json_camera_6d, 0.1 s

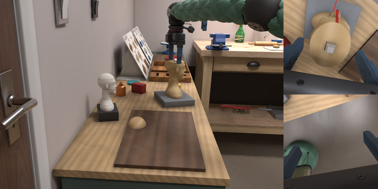R 334 -360 1508, -1 95 30, 15 -30 94, 110. L 154 -165 1302, -1 95 30, 26 30 -92, 91. Camera 1207, 1 -95 -30
{"right": {"position": [0.334, -0.360, 1.508], "rotation": [-0.989, -0.054, 0.136, 0.146, -0.298, 0.943], "gripper": 0.110}, "left": {"position": [0.154, -0.165, 1.302], "rotation": [0.966, -0.069, 0.249, 0.258, 0.296, -0.920], "gripper": 0.091}}

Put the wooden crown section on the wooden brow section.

{"right": {"position": [0.335, -0.360, 1.507], "rotation": [-0.989, -0.054, 0.135, 0.145, -0.297, 0.944], "gripper": 0.110}, "left": {"position": [0.134, -0.174, 1.260], "rotation": [0.914, -0.115, 0.390, 0.406, 0.280, -0.870], "gripper": 0.088}}
